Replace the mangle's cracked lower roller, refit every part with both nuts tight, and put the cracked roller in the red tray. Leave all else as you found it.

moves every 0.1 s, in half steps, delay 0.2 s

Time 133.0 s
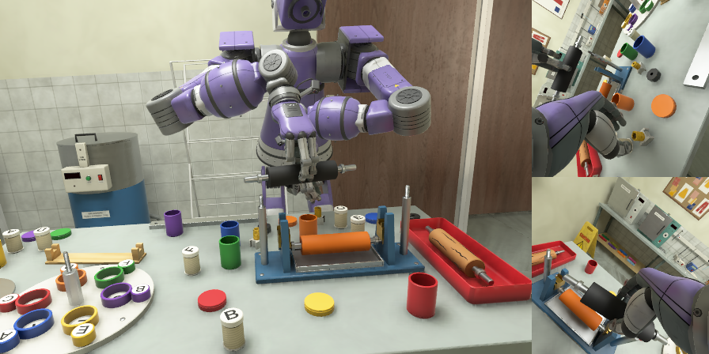C516 R517546416499600501519501402032t515523624i523570626m507571626r489543556e440516464 L528575468539592493530495595028t515475624i524432625m506432625r490459566e585523465

R539560490497512499500e542528497
R522558495500506500500i498478493m500479491e524526505 L498500501
R508544499500502500500e509520507
R503530501e502514506
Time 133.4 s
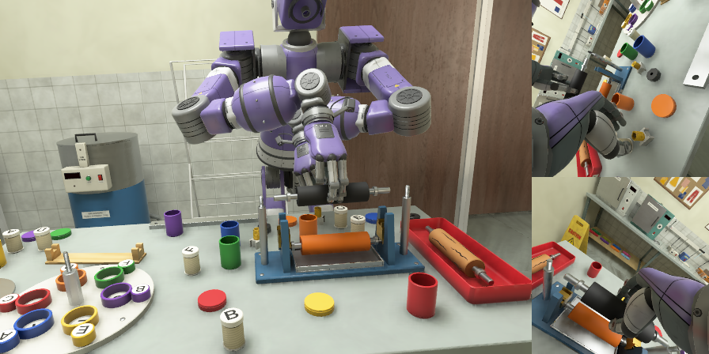C516 R529557413500600500507500400032t516523624i523570626m505570626r489543556e455521459 L528576468539592493530495595028t515475624i524432625m506432625r490459566e585523465

R500514500e499506503
hold
Ri497479494m498480492
Rt504539484
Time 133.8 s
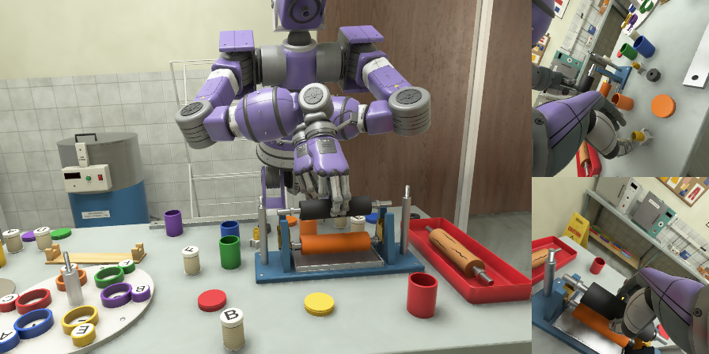C516 R530563413500600500506500400032t516523624i524570626m507570626r489543556e457525461 L528576468539592493530495595028t515475624i524432625m506432625r490459566e585524465

hold
hold
hold
R500502500t504537485i498480493m500481492
R500508500499502498500
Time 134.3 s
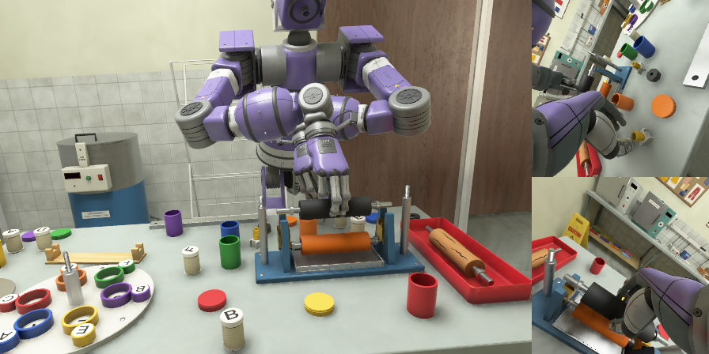C516 R530563413500600500506500400032t516523624i524570626m506570626r489543556e457524461 L528576468539592493530495595028t515475624i524432625m506432625r490459566e585523465

R500518500
R500524500
R500530500t504539484i497480494
R500530500
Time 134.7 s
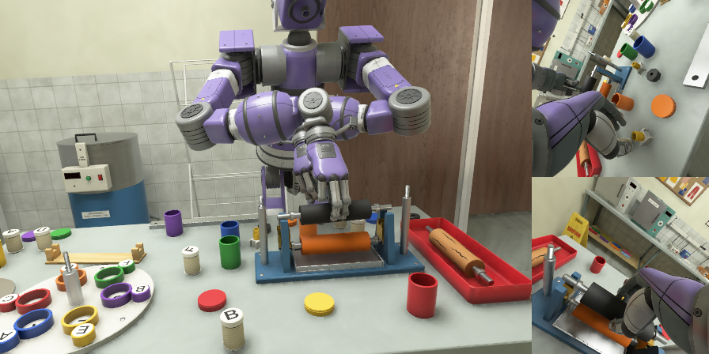C516 R530566413501600500506500400032t516523624i525570625m507570626r489543556e456526461 L528576468539592493530495595028t515475624i524432625m506432625r490459566e585523465

R500522500
R501514502
R500506500
hold
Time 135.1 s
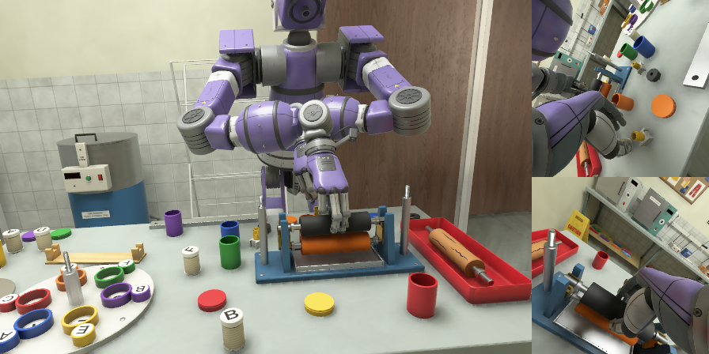C516 R530572413501600500506500400032t516523624i524570626m507570626r489543556e457529463 L528576468539592493530495595028t515475624i524432625m506432625r490459566e585523465

hold
R500502500t503530490i498484496m499485495 Lt500502500i500498500m500498500
Rt501511498i499495499m499495499
Rt500499500i500501500m500501500
Rt500499500i500501500m500501500
Rt500499500i500502500m500502500
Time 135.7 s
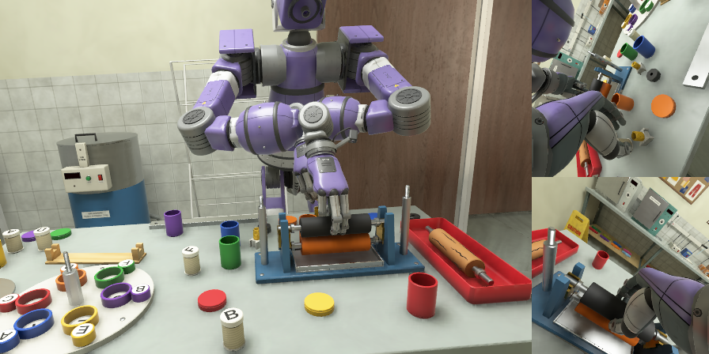C516 R530572412501600500506500400034t516522624i524571626m507571626r489543556e457529463 L528575468539592493530495595031t515476624i524430625m506430625r490459566e585523465

Rt500498500i500502500m500502500
Rt500494500i500505500m500505500r500499502
Rt500493500i500506500m500506500r500499505
Rt500496500i500504500m500504500
Rt500499500r500499505
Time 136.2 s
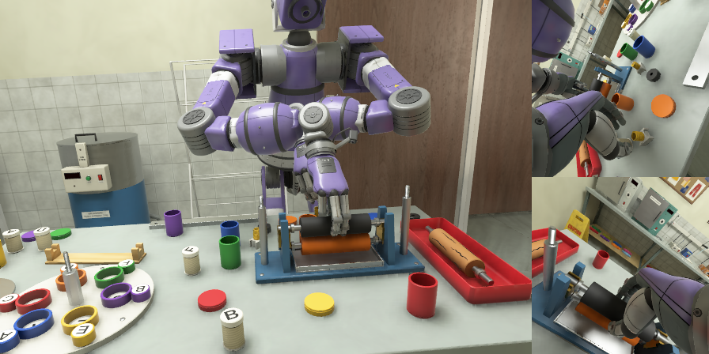C516 R530573413501600500506500400041t516519624i524574626m507575626r489543556e457529463 L528576468539592493530495595032t515477624i524430625m506430625r490459566e585523465

Rt500501500i499500500r501499505
Rr501499504
Rr500499503
Rr500499502
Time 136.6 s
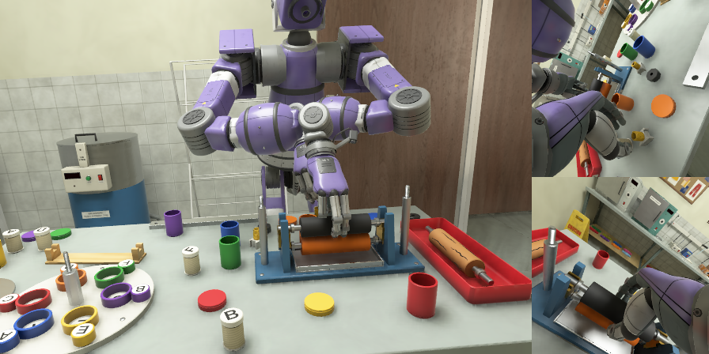C516 R530573413501600500506500400049t515515624i524578626m507579626r490542563e457529463 L528576468539592493530495595032t515477624i524430625m506430625r490459566e585523465

R500498500 L500498500
hold
R500498500
R500490500 L500502500
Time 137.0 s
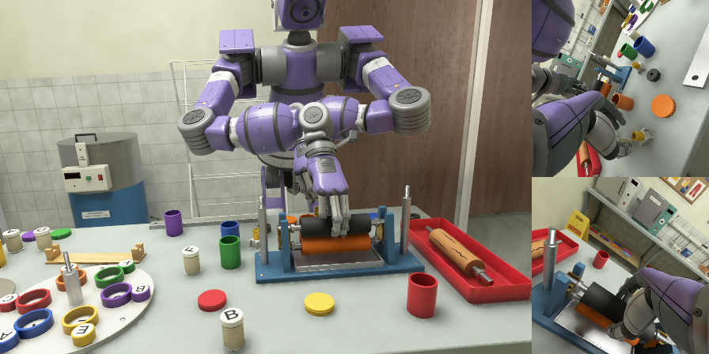C516 R530572413501600500506500400048t515515624i523578626m507579626r490540566e457529463 L528575468539592493530495595032t515477624i524430625m506430625r490459566e585523465

R500476500 L500504500
R500464500 L500504500
R499454503e497476488 L500504500
R491452508501496502500 L500504500
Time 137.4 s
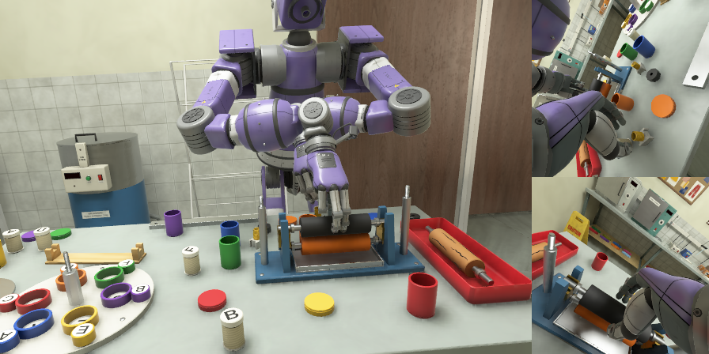C516 R530569412501600500506500400048t515515624i523578626m507579626r490540566e457528463 L528576468539592493530495595032t515477624i524430625m506430625r490459566e585523465

R476454515500494504500 L500504500
R457464527501486508500 L500504500
R442476538501478513500 L500504500
R439490541500472515500 L500504500
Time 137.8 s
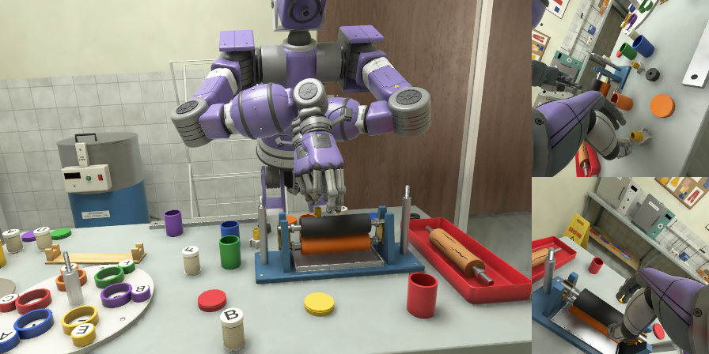C516 R527559415499600499509500400048t515515624i523578626m507579626r490540566e454524461 L528577468539592493530495595032t515477624i524430625m506430625r490459566e585524465

R443502540498468516500 L500504500
R447510538498468516500 L500504500
R453512533498468516500e446482525 L500504500
R453516533496468517500 L500504500499498503500
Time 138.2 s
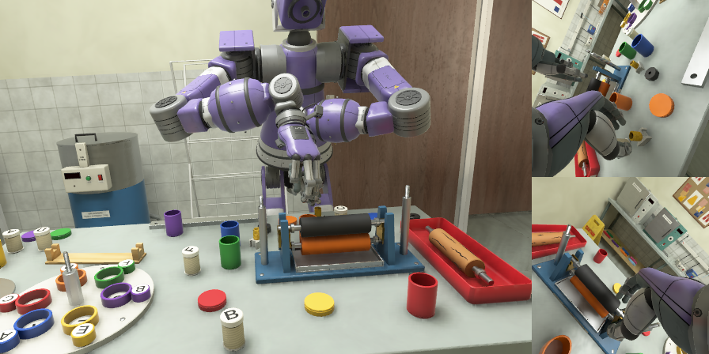C516 R513558423488599497530501405048t515515624i523578626m507579626r490540566e440520465 L528577468539592493530495595032t515477624i524430625m506430625r490459566e585524465

R455518532496468517500
R453524533494468516500 L500502500500500500500
R455528532493470514500 L500502500
R452538536493468514500 L500504500
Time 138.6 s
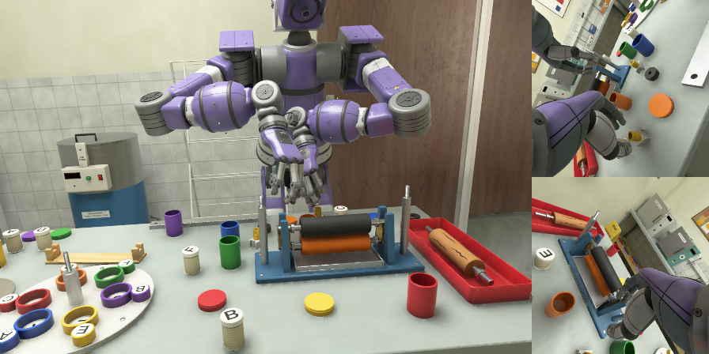C516 R503561430477597490551503414048t515515624i523578626m507579626r490540566e429517472 L528578468538592493529495596032t515477624i524430625m506430625r490459566e585525465

R451546534493470514500
R458556529492476512500 L500502500
R470558521494482507500 L500502500
R483550512497490503500 L500504500
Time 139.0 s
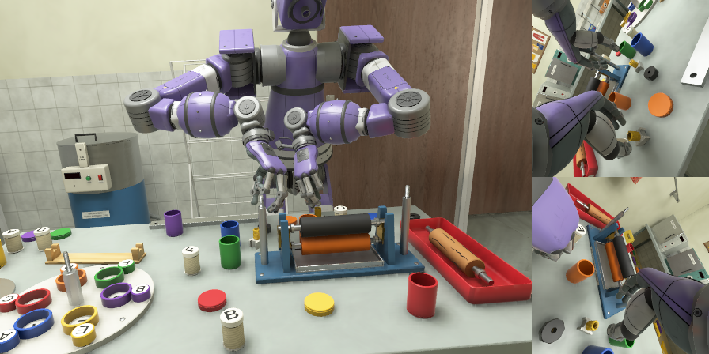C516 R494568436472594479567504426048t515515624i523578626m507579626r490540566e418516482 L528579468539592493530495595032t515477624i524430625m506430625r490459566e585525465

R493534503499496503500
R498520501
hold
hold
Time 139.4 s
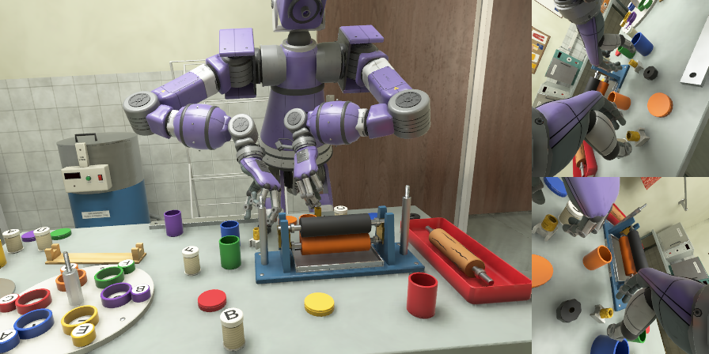C516 R489579439470592474574505433048t515515624i523578626m507579626r490540566e415518488 L528579468539592493529495595032t515477624i524430625m506430625r490459566e585525465

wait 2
Rt500505500i500494500m499494500
R500504500 L500504500
R501516502499496498500t499505500i500494500m499494500e498496501 L498516501500504500500
R501528506501492497500t499504500i500496500m500496500e498500505 L499530503500508500500
R500536504502492499500t500503499i500497499m500497499e501508506 L501538502500508500500
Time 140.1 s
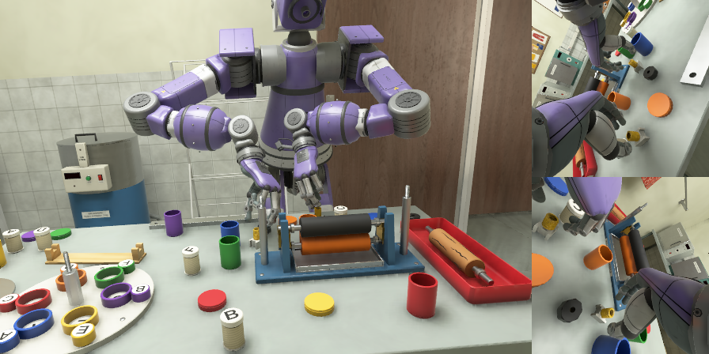C516 R489579439470592474574505432040t516519625i523574626m506574626r490540566e415519488 L528579468539592493530495595032t515477624i524430625m506430625r490459566e585525465

R499542503t501512498i500493499m500493498r500500498e506516504 L500540500
R500536500t500501500i500499500m500499500r500499500 L499534498
R500528500i500502500m500501500r500500501 L500528500
R500518500r500500501 L500518500e496504502
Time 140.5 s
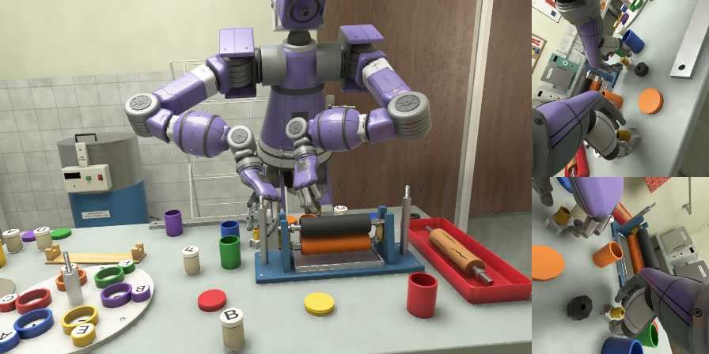C516 R490585440472592473577505436032t515523624i523570625m506570625r490540566e415520489 L528586469538592491534495594032t515477624i524430625m506430625r490459566e586527467

R500512500m500502500 L500512500e496500500
L498506501
R500502500
R500502500
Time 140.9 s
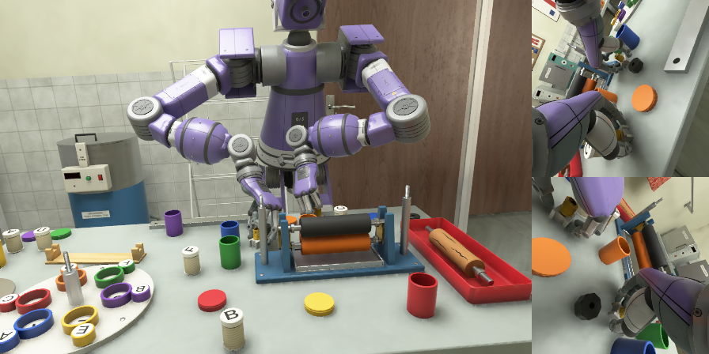C516 R490591440472592473577505436032t515523624i523570625m506570625r490540566e416522490 L528591468538592491534495594032t515477624i523430625m506430625r490459566e585529467

L500502500
Rt500503500i501499500m500497500 Lt500496500i501502500m500503500
Rt500505500i500493500m500495500 Lt500494500i501504500m500505500
Rt500505500i500491500 Li501504500
Rt500505500i500496500m500495500 Lt500495500i500505500m500505500
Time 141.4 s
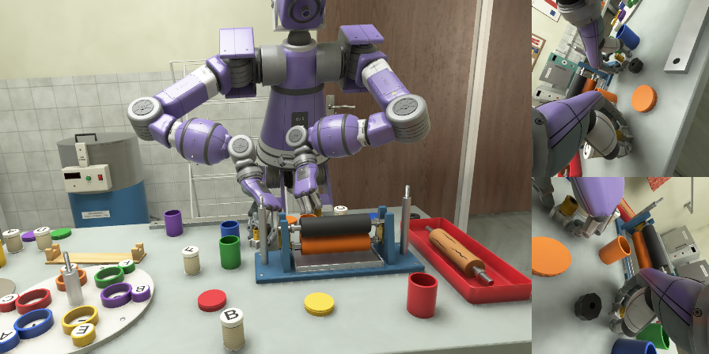C516 R490591440472592473577505436030t515524624i524570625m506569625r490540566e416522490 L527591468538592491534495594029t515475624i523431625m506431625r490459566e585529467

Rt500504500i500496500m500495500 Lt500496500i500505500m500505500
Rt501507498i500497499m500497499 Lt500501500i500505500m501500500
Rt503524491i499488496m500490495r500500498 Lt500492498i500504499m500504498
Rt505539482i497481493m499483491r500500497 Lt502475491i499511496m499511495r500500498
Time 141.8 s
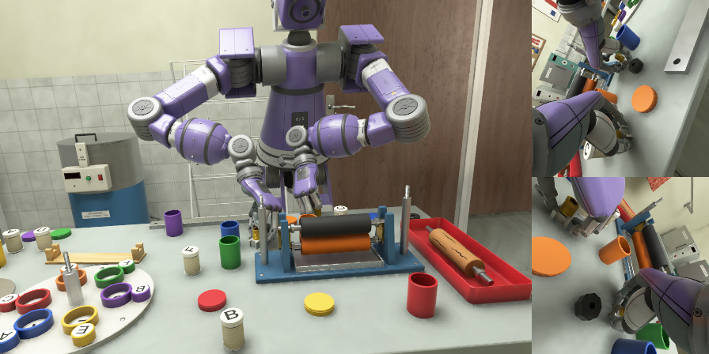C516 R490591440472592473577504436021t515528625i523564625m506564626r490540566e416522490 L527591468538592491534496594021t515472625i524434626m506436626r490459566e585528467

R500500500t505539481i497480492m499482491r500500497 L501502502t504462483i498517494m499518492r500500497
R500492500i497478492m499481491r500500497 L501492502i497517494
R499480498t503531487i498481494m499484493r500500497 L503478501i497518494m499518492r500500497
R501460497498498501500t502525491i498485495m499487495r500500497 L504452494500504500500t504469487i497516495m498517493r500500497
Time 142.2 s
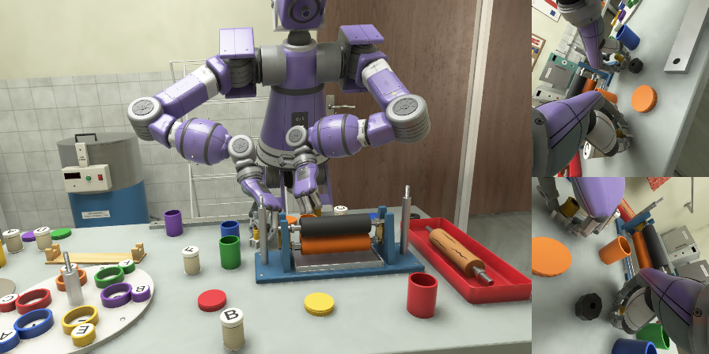C516 R490591440472592473577505436018t515531624i523564625m506564625r490540563e416522490 L527591468538592491534495594018t515469624i524436625m507436625r490459564e585529467

R503444497500494500500t502523492i498487495m499488495r500500497 L509428485500512500500t503477491i499512496m499513495e520452481
R503436492500486500500t502520493i498488496m500490496r500501497 L516420471500524500500t502479493i499511497m500511496r500500497e541428478
R505434487500478500500t502519494i498490497m500491497r500501497 L522426460500532500500t502479493e561418485
R508440483499474498500t502518494 L525442457500536500500t502478492i498511496m499512495r500499497
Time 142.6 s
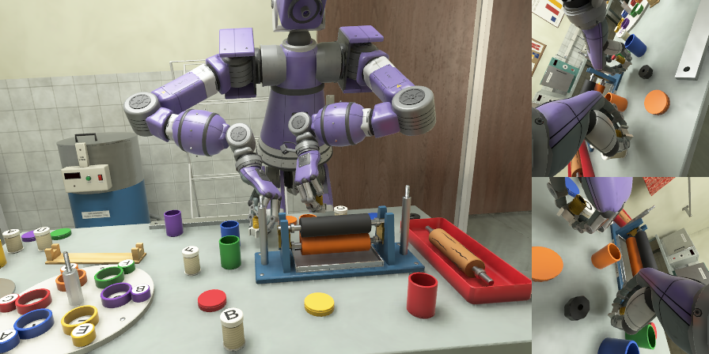C516 R490584439473592473578505437018t515530624i524563625m506564625r490540560e414519489 L528582467538592489538495593018t515469624i523435626m506436625r490459561e588523465

R510448483499472498500m500492497r500501498 L527454456500536500500t502477492
R509456481500474500500t502519494m499491496 L527464456500536500500
R510460478500474500500r500501499 L526470454498538501500t502475491i499513496m500513494r500499499
R511464476500474500500i499488496m499490496r500501500 L527476456498536501500t503473490m500514494e568444532
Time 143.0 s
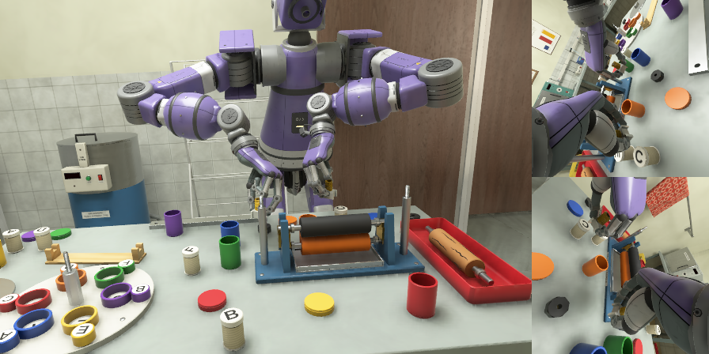C516 R492571436478592468588504452019t515530624i523563625m506564625r490541557e412511488 L533569458534592480559495580018t515469624i523435625m506436625r490459557e602507464

R511466476500474500500t503523492i499487495m500489495 L526478459500536500500t503472489i498514496r500499499
R512468473499472498500t503522493i499488496 L527480456500536500500
R514472472501472497500t503524492i498488496 L526482454501536502500t503473490i498513496
R516472467500474500500t503527489i497486495m499487494e515478474 L528484453501538502500t503474490m499513494
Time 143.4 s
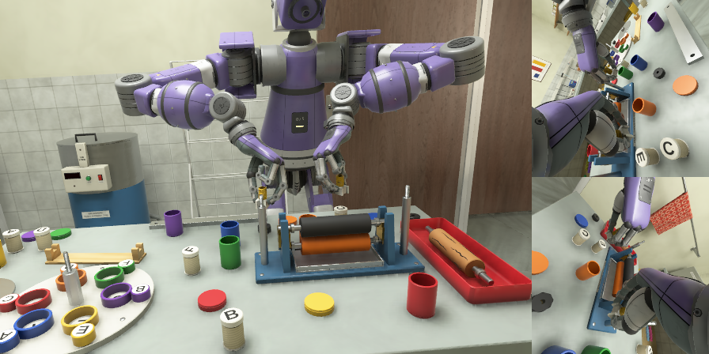C516 R494562430486592464596504472018t515530624i524563625m506564625r490543556e412506486 L539563447526592470581496559018t515469624i524436625m507436625r490457556e617495471

R519474464500474500500t504530488i497485495m499486494e520480470 L530486453500538500500
R521480458500474500500t503527490i498486495m499488495e524488466 L530488448500536500500t502475491i498512496
R522486454499476498500t503529489i498484494m499487494e530496463 L532490443501536502500t502476491m499512495
R520496461499482498500t503530488m499486494 L532492443501532502500e495454504
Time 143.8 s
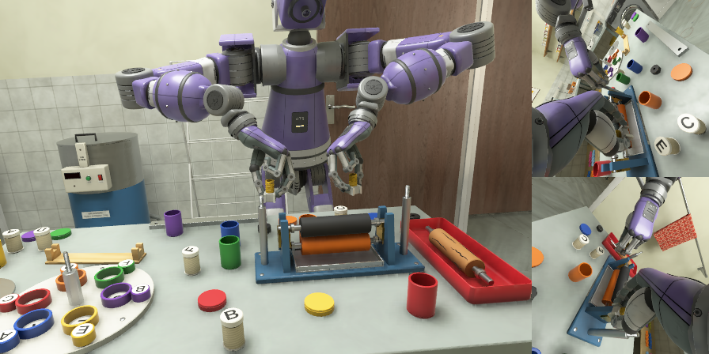C516 R499557423494592462600503492018t515530624i523563625m506563625r490543556e415502481 L545560437517592465594496535018t516469624i524436625m507436625r490457556e626487478

R515504470500488500500t503529488 L532492443498528501500i498511496e494470501
R512512477500492500500t503527490i498485495m500487495 L530498444498524501500e497500497
R510518483t503519494i499489497m500491497r500501499 L527504447500518500500e503530497
R506520489500498500500 L521510458500510500500t503475490i498512496m499513494
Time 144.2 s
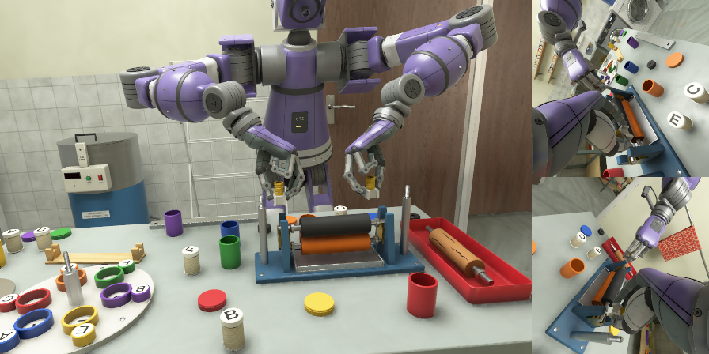C516 R503556415499592462600503504018t515530624i523563625m506563625r490543556e420501474 L552558424508592462599497513018t515469624i524436625m507436625r490457556e627478480

R504520494500498500500t502518494i498490496m500491496 L516516471500506500500
R501514497t502517495i498490497 L511516485t503473490i498513496
Rm500492497 Lt503473489m499514494
Rt502519494i499489497m499491496 Lt503472489i498514495
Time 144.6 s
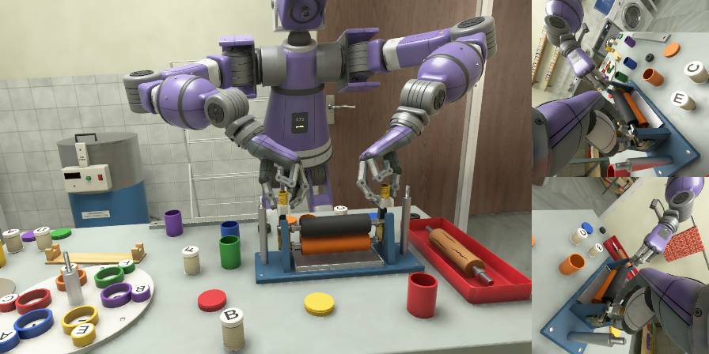C516 R504560413500592462600503506019t515530624i524563625m506564625r490544555e423504472 L556560416505592461600497506018t516469624i524436625m507436625r490457556e627484479

R500500500t502520493 Lt503473489
hold
hold
hold
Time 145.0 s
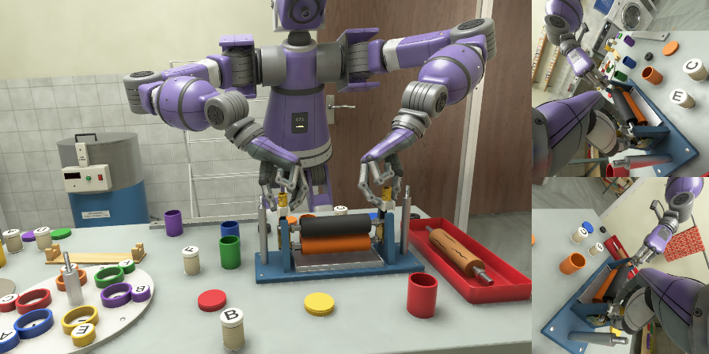C516 R504561413500592461600502506019t515529624i524563626m506563625r490544555e423504472 L556561416505592461600497506018t516469624i523436625m506436625r490457556e627485479

hold
R501504502499502503500 L500504500500504500500
R501508502 L500508500499506503500
R501512502499502503500 L502514499
R499518503 L502518499
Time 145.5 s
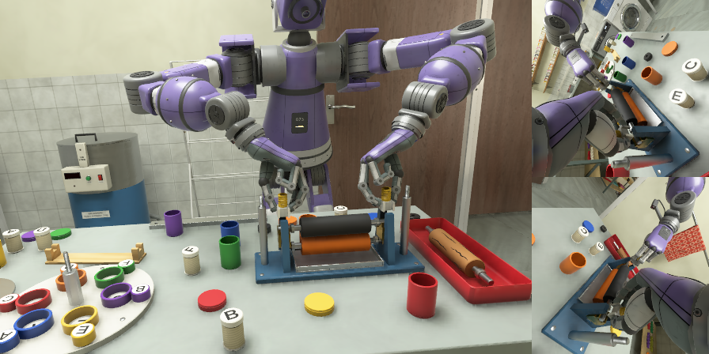C516 R504562413499592461600504505019t515529624i524563626m506563625r490544555e423504472 L556562416504592461600497504018t516469624i523436625m506436625r490457556e627485479

R499522503 L500520500
R500522500 L498520501
R500518500 L500516500
R500514500 L500512500
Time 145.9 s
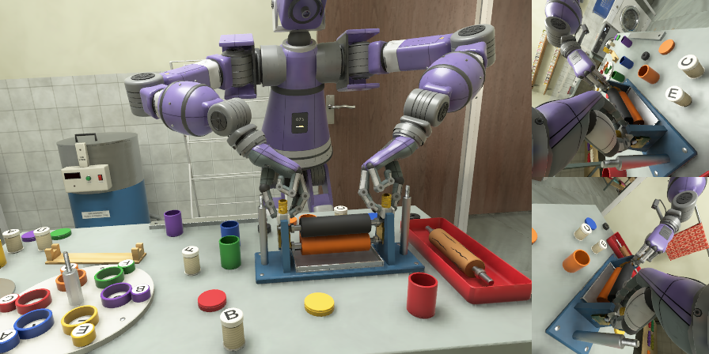C516 R504565413498592461600504505019t515530624i524563626m506563625r490544555e423506472 L556565416503592461600498503018t516469624i523436625m506436625r490457556e627488479

L499506498
hold
Ri498489496
hold
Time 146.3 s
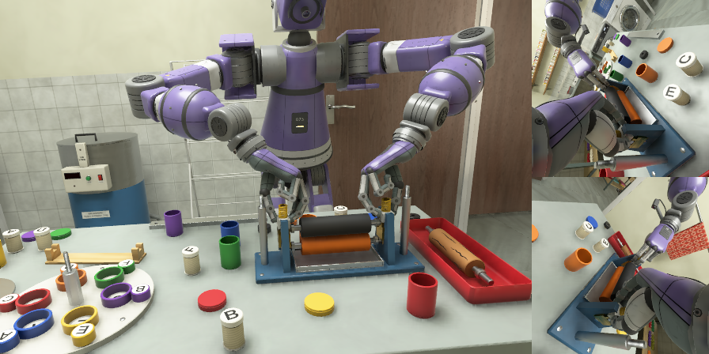C516 R504567413498592461600504505019t515529624i524563626m506563625r490544555e424507472 L556567416503592461600498503018t516469624i523436625m506437625r490457556e627490479

Rt501515495i499491497m500494497 Lt502478493i499510497m499511496
Rt500505499i500497499m500498499 Lt500492498i500503499m500504499
Rt500499500i500501500m500501500 Lt500501500i500499500m500499500
R499502498i500502500m500501500 Lt500501500i500499500m500499500
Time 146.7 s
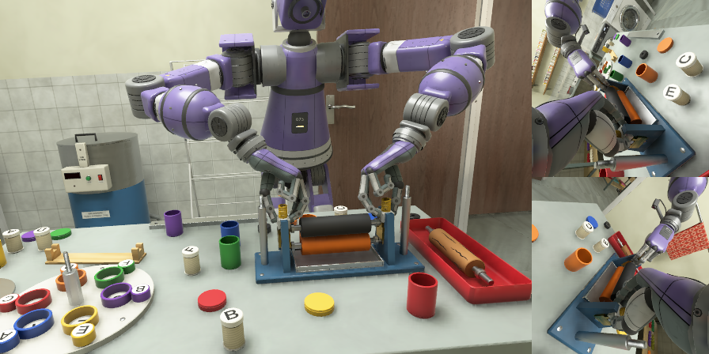C516 R504567413498592461600504505019t515529624i524563625m506563625r490544555e424507472 L556567416503592461600498503018t516470624i524436625m506436625r490457556e627490479

Rt500499500i500502500m500502500 Lt500501500i500498500m500498500
Rt500498500i500502500m500503500 L500502500t500502500i500498500m500498500
Ri500502500 Li500497500m500497500
Li500499500m500498500
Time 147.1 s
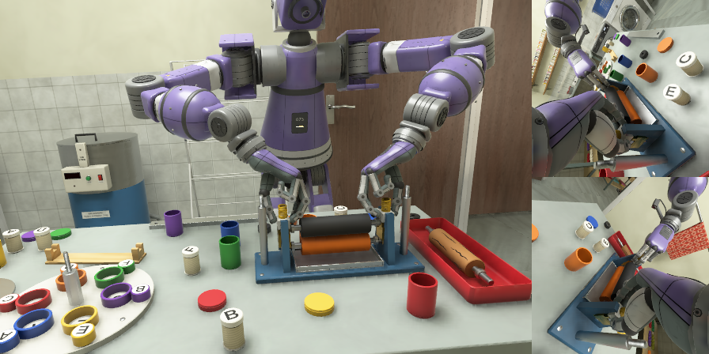C516 R504568413498592461600504505023t515527624i524565625m506565625r490544555e424507472 L556568416503592461600498503023t516472624i524434625m506434625r490457556e627490479

Lt500502500i500501500r500501502
Lt500501500i500501500r500501505
R500496500i500502500r500498503 L500498500r500503506
R500484500r500497506 L500484500i500499500r500502506
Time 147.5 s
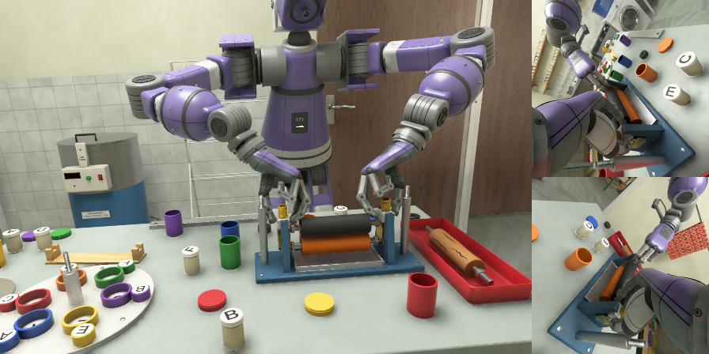C516 R504568413498592461600504505027t515525624i524567625m506567625r490544555e424507472 L556568416503592461600498503027t515474624i524433625m506432625r490458557e627490479

R500470500i500501500r500498507 L500468500r500501505
R500454500r500498506 L500452500e506470508
R499444503r500499505 L498448501
R490434507500502500500 L489454509r500500501
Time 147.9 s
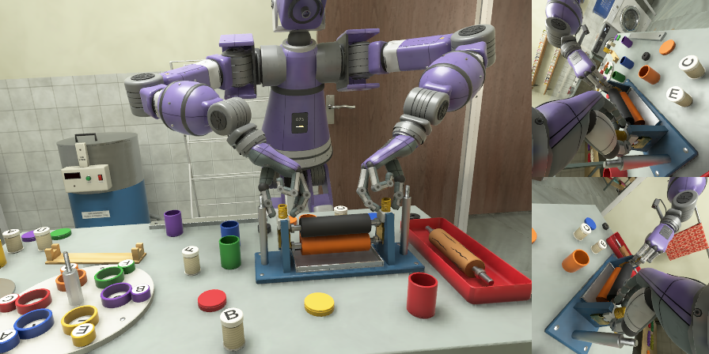C516 R504563413498592461600504505028t515525624i524568625m506567625r490541562e423506472 L556563416503592461600498503027t515474624i524432625m506432625r490460564e627488479

R477438517503506501500 L477472523502496499500
R456446530504512500500e459470537 L459486537504488498500
R437462542504518498500r500500501e447472555 L444500552506482499500e481482486
R424480552506526498500e443480570 L437512557507474501500e484512483
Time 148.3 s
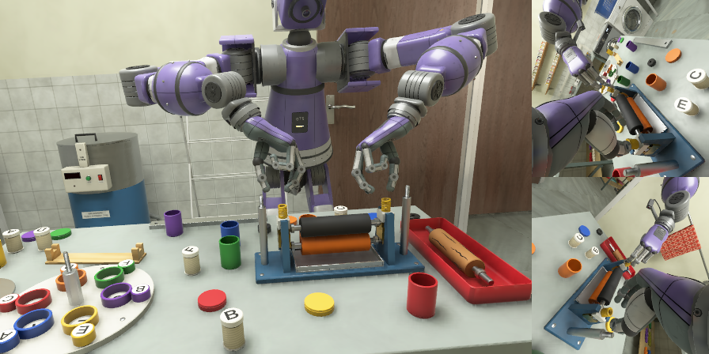C516 R500550415497592461600504502028t515525624i524568625m506567625r490540565e420500474 L553555419504592461600498506027t515474624i524432625m506432625r490460566e628482480

R421492555508530499500e448488577 L440518554508466503500
R424502552510534498500e453490579 L444516548508464503500
R429508548510536498500e461490576 L448516542509462505500
R436514543509536496500e471492569 L455518537509462505500
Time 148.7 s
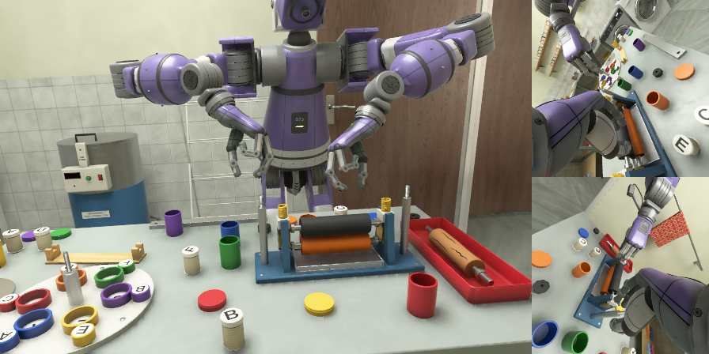C516 R484546427491594467598504482028t515525624i524568625m506567625r490540566e409496488 L540557431511594468597498525027t515474624i524432625m506432625r490460566e624482476

R441514540509536496500 L460516534507464506500
R443516540509536496500 L462516534507464506500
R446516536508534494500 L464516533507464506500
R447516534508534494500 L463516531507466506500
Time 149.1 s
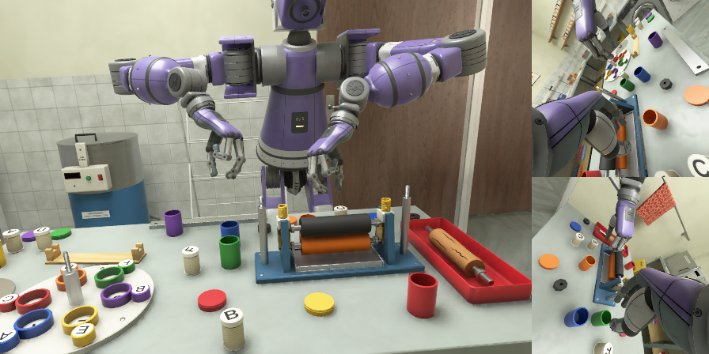C516 R470549436486596476590503457028t515525624i524568625m506567625r490540566e401494504 L531561439515596477586499550027t515474624i524432625m506432625r490460566e618491471

R447518534508536494500 L465518530507466506500
R449520533507536495500 L466518532507464506500
R450520535506536493500 L466516532506464508500
R448524535506536493500 L466516532504464509500e447536483
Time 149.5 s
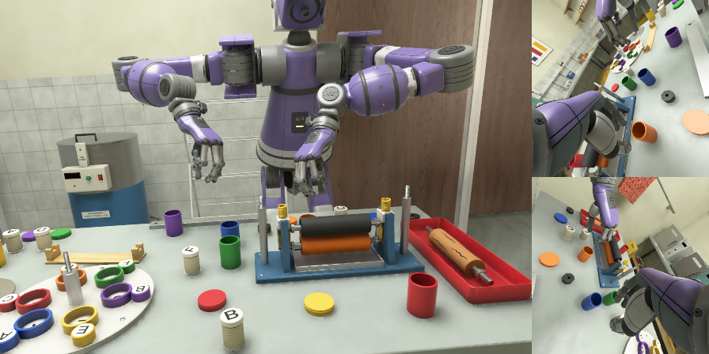C516 R459553444485598486576502435028t515525624i524568625m506567625r490540566e398492518 L524565446516598486570499571027t515474624i524432625m506432625r490460566e609500466

R448524535505536491500 L466518532503466507500
R445526534505536491500 L464520533505466507500
R443526535503534492500 L464520533503464507500
R442530538503534492500e507490558 L464520533503464507500
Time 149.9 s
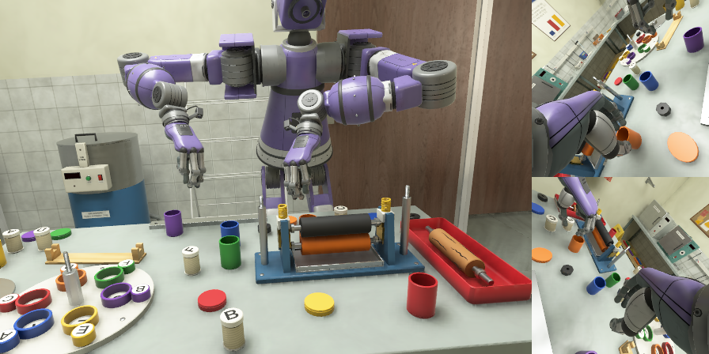C516 R448558452488599494556501417028t515525624i524568625m506567625r490540566e398489531 L516568453513599493550500587027t515474624i524432625m506432625r490460566e598508462

R439534541503536492500e510496559 L463524535502464510500
R437538542503536492500 L460524539502466510500
R433546546502536490500 L456528545501466508500
R429554548501532491500 L449532548501464508500e418554522
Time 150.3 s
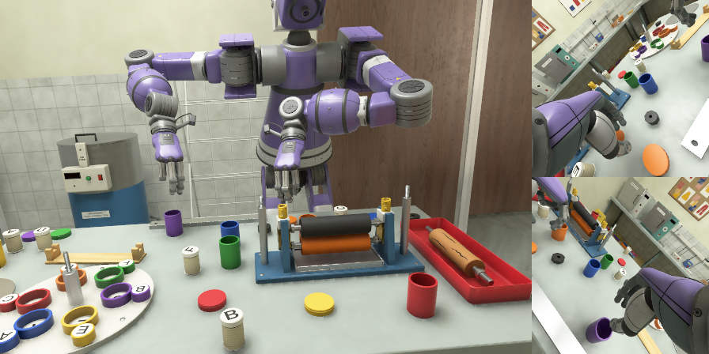C516 R436564460493600498533500405028t515525624i524568625m506567625r490540566e399486543 L508573461507600498525500597027t515474624i524432625m506432625r490460566e585518462

R431560547499528494500 L444536552499466509500e418564537
R442562538500520496500 L446536551499474507500e431576553
R458558529501512497500 L454534546500484504500e447576560
R477546517 L468528531501492502500e467558551
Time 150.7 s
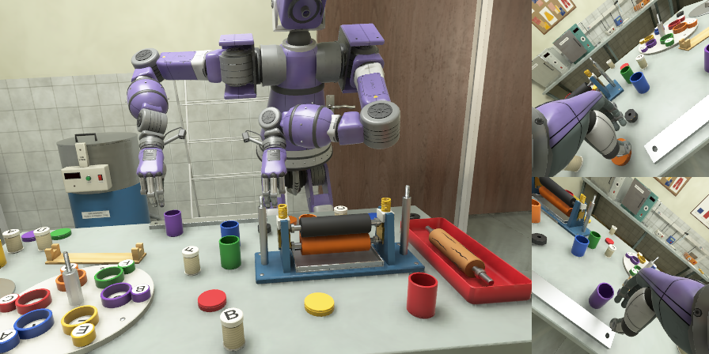C516 R421576470499600499510500401028t515525624i524568625m506567625r490540566e402486553 L497580471501600500500500600027t515474624i524432625m506432625r490460566e568531468

R490534507500502500500 L480520519e482540538
R496518502 L491510508e492520521
L497504503
hold
